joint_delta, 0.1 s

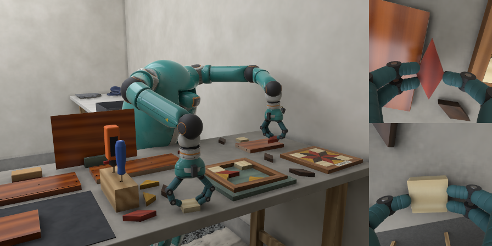R joints 76 80 -78 53 105 -73 -60, 505 -601 12, 0 -1 -100, 67 75 -1, 46, tips 0 -34 130, 12 29 131, -12 29 131. L joints 104 36 -85 73 -89 84 38, 564 74 62, 4 11 -99, 93 -38 -1, 29, tips 0 24 130, 12 -22 132, -12 -22 131. Torso joints 447. Base. Camera 923 -1303 432, -51 83 -21, 85 52 -1

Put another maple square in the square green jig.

R500500500499500500499483t500503501i500497499m500497499 L500500500500500500500485t500486492i500512494m500512494
